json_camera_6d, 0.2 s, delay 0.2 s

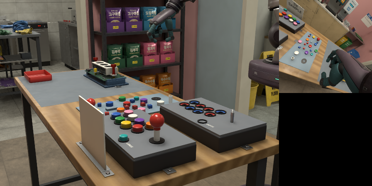R 86 -198 1262, 2 96 28, -93 12 -35, 23, tips 16 21 109, 16 73 109, 6 44 73, -10 40 65, -21 39 59. Camera 363, -1 -96 -28
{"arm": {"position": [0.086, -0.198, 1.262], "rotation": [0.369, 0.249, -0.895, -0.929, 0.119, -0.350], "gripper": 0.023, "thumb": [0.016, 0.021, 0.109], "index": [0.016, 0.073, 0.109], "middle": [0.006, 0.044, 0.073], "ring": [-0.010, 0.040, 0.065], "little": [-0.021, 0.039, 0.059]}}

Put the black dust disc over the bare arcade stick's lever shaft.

{"arm": {"position": [0.064, -0.136, 1.200], "rotation": [0.366, 0.251, -0.896, -0.930, 0.111, -0.349], "gripper": 0.031, "thumb": [0.016, 0.015, 0.107], "index": [0.016, 0.078, 0.108], "middle": [0.006, 0.044, 0.074], "ring": [-0.010, 0.040, 0.066], "little": [-0.021, 0.039, 0.060]}}
